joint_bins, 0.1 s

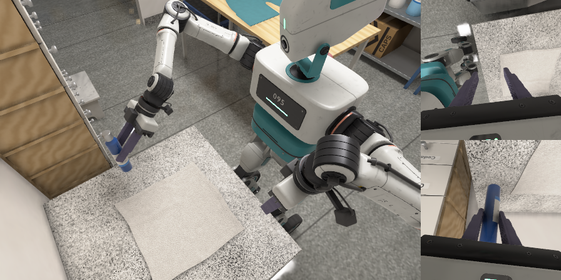R joints 124 39 -120 103 -111 54 -101, 640 -181 130, 73 5 -68, 4 99 11, 37. L joints 127 58 -89 102 126 -107 -36, 377 244 227, 0 -21 -98, 100 1 0, 64. Torso joints 304. Base. Camera 660 368 817, -34 -50 -80, -82 57 0

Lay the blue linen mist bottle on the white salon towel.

126 126 133 126 145 125 143 55 128 128 128 129 128 128 128 128 129 128 128 128
